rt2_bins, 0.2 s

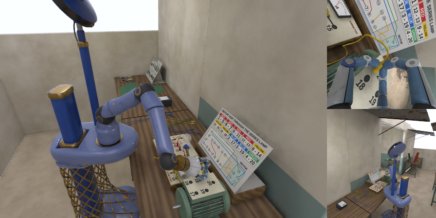R 605 -263 236, 72 39 -58, 67 -62 41, 7, tips 0 -14 132, 7 8 130, -6 8 131. Base. Camera 422 -904 909, -3 88 -48, 100 3 1

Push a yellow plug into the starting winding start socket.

0 128 128 128 128 128 128 255 128 128 128 128 128 128 127 128 128 128 128 128
